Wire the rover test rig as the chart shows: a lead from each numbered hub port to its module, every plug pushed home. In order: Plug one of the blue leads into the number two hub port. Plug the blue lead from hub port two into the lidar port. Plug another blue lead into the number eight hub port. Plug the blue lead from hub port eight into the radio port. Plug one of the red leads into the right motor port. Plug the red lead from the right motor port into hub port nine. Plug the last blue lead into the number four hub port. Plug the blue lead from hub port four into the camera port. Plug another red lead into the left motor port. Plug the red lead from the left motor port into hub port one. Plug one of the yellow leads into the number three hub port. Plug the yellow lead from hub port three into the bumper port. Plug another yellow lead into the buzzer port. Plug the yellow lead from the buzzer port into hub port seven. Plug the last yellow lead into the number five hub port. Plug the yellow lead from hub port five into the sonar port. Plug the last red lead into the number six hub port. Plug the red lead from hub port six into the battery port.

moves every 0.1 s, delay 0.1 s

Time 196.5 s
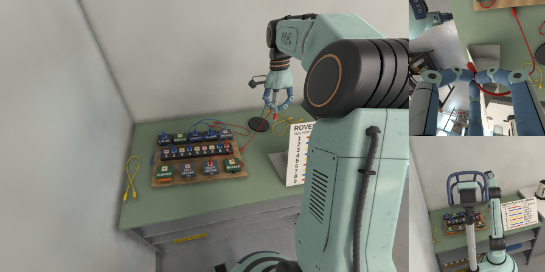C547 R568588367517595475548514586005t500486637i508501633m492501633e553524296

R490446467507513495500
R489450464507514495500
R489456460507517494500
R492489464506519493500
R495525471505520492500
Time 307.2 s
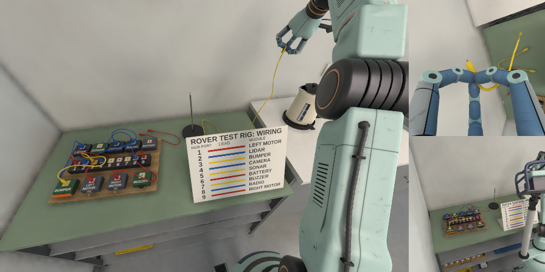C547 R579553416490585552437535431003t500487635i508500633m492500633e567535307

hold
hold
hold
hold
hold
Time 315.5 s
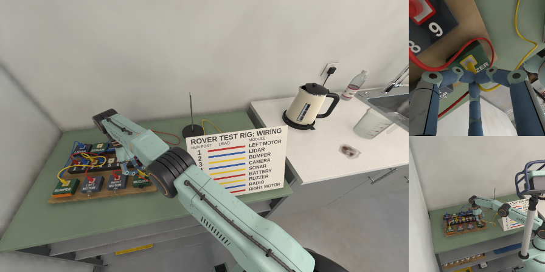C547 R428653337524593472556463426003t500488635i508501633m492500632e480588300

R501509500502500501500t500498502i493498496
R500510500i493498496
R500511500501500501500t500497502
R500513501501500501500t500498501
R500511500t500498500m504499498
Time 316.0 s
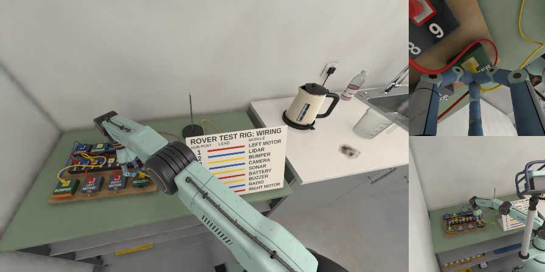C547 R427655337521594475557467425004t500487635i508501632m492501631e481581299

R500511500501500500500t500498500m505498498
hold
hold
hold
Rt500499503
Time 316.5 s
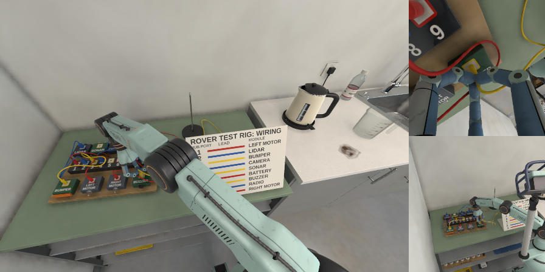C547 R427656337521595476557469424004t500488633i508501631m491501631e481580299

R500508500t500496499i506507501m494507501
R500504500t500489499i513512501m487511501
R500499500t500486499i515513501m486513501
R500495500t500488502i510507501m491508501
Rt500498501i502501501m498502501
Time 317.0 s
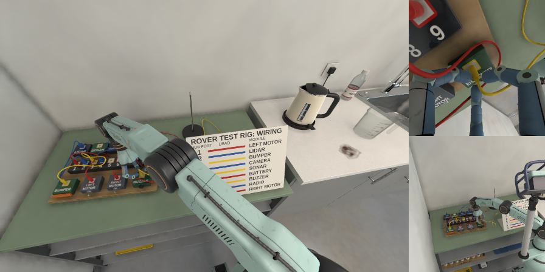C547 R428655337521595476557468424030t500477632i519512632m481511632e482579299

R500497500i498498500m502499500
R500495500t500503500m502498500
R499489500t500502500
R498482501
R496474502
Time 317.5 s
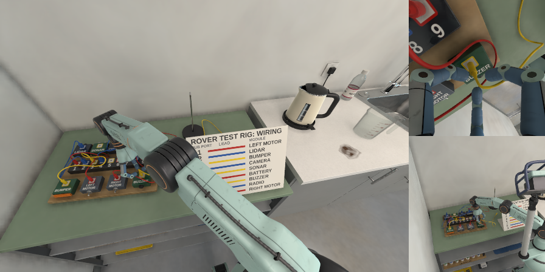C547 R427651337521595476557468424028t500478633i519511632m481511632e482578299

R495470503
R497480501
R499494500
hold
hold
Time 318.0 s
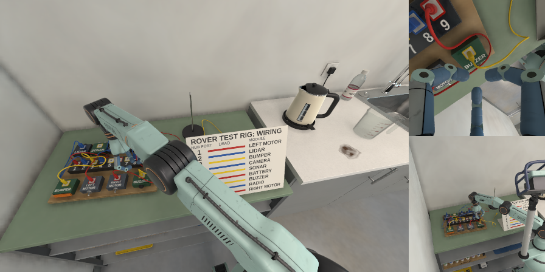C547 R426641338521595476557468425028t500478633i519511632m481511632e481582299

R485483475
R475469457500501500500t500502499i497498499m503498499
R497475481503504499500t500503500i497498500m502499500
R528490518506508499500t500502498i496498498m504498498
R544495536507510501500t500501501i499500501m501500501
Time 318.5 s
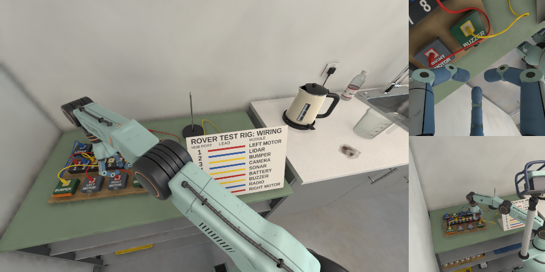C547 R424632330521595478554470421023t500480632i517510632m483510632e484566295

R547496535508510502500t500502499i497498498m504498498
R548497530510510502500t500499501i501500501m499500501
R549497528511509503500t500500501m499500501
R549497528510509503500
R546497526510509503500
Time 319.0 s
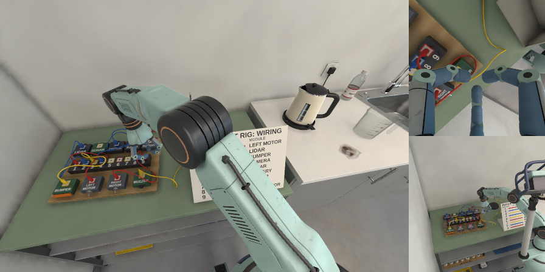C547 R446631346514598490540485410021t500481632i516509632m484509632e499546296

R528499515506505502500
R509499504
hold
hold
hold
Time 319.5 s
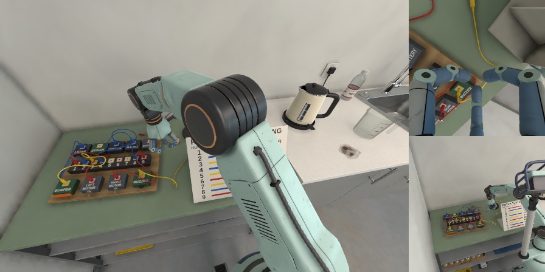C547 R459630354510599498533494406022t500481633i516509632m483509633e508538295

hold
B500501500
B500505500
B500510500
B500515500
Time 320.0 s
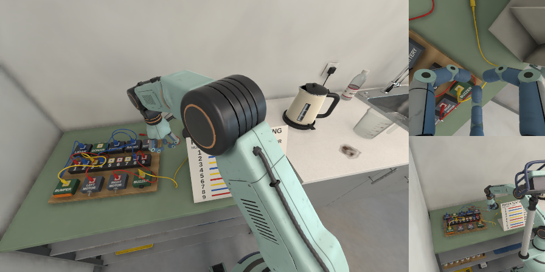C547 R459630354511599498533494406022t500481633i516509632m483509633e507538295

B500520500
B500525500
B500528500
B501531500
B501534500
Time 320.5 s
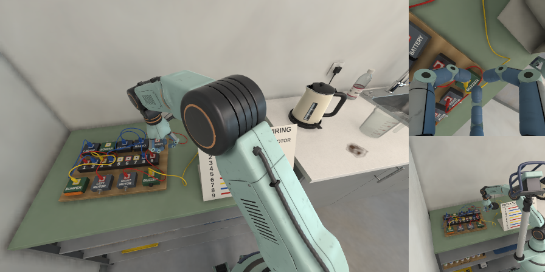C547 R459630354511599498533494406022t500481633i516509632m483509633e506538295

B500535500
B500536500
B500536500
B500535500
B500534499
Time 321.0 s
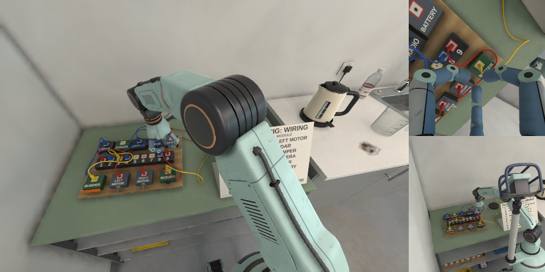C547 R459630354511599498533494406022t500481633i516509632m483509633e506538295

B501532499
B501529500
B500525500
B500521500
B500516500
